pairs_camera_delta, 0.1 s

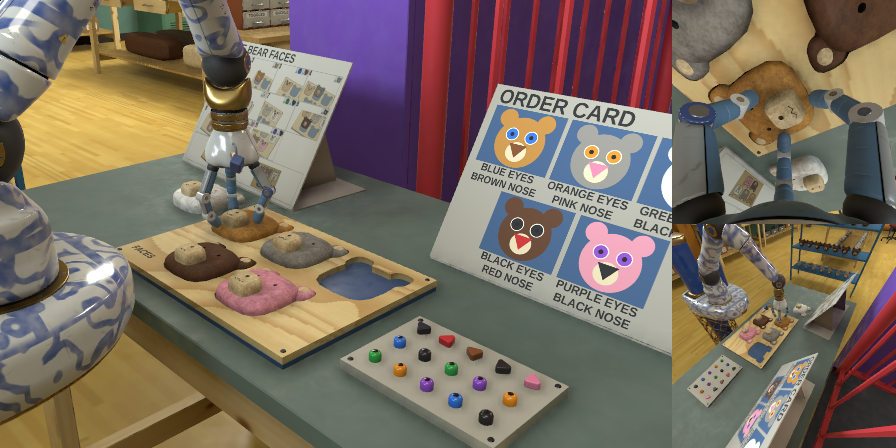R -170 -19 1181, 0 92 39, -96 -11 27, 62, tips 0 -39 146, 34 19 146, -34 19 147. Base. Camera 488, 0 -92 -38

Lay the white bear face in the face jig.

position x=+0 y=-3 z=-1 grip=-1 thumb thumb_x=+0 thumb_y=+0 thumb_z=+0 index index_x=+0 index_y=+0 index_z=+0 middle middle_x=+0 middle_y=-1 middle_z=+0 | base forward=+0 left=+0 turn_left=+0.0
